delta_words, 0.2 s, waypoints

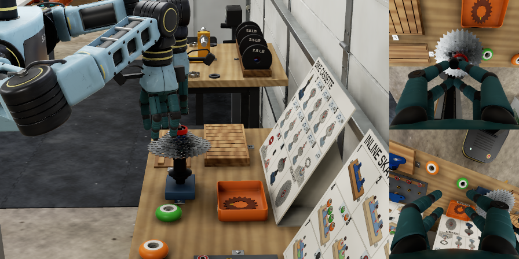R -77 451 1226, 0 100 0, -32 0 95, 42, tips 19 -29 131, 19 29 131, -19 29 131, -19 -29 131. L -51 473 1421, 1 100 1, -1 1 -100, 14, tips 19 15 131, 19 -15 131, -19 -8 128, -19 5 128. Base. Camera 682, -1 35 94, 100 2 0

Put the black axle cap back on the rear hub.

R right 0 close 1t500500500i500500500m500500500r500500500 L left 13 down 10 near 15 tipaway 0 close 14t500492497i500513495m500504498r500495498 B500500500
